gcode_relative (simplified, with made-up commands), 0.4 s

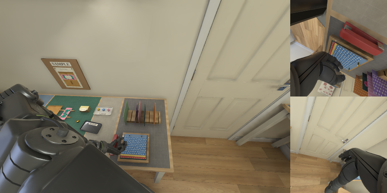R 403 -400 543, 0 0 -100, 100 0 0, 81, tips 13 -10 103, 18 89 104, 3 90 105, -11 90 102, -24 88 86. L 270 290 101, 97 -11 -23, 24 63 74, 15, tips 12 -26 105, 20 -53 106, 5 -53 105, -8 -34 55, -18 -33 49. Base. Head 33 46. Camera 119 43 739, 58 38 -72, 54 -84 0

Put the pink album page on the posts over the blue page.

T2 G91 G1 X46.8 Y0.4 Z14.1 A-17.5 B6.7 C17.0 S14.4
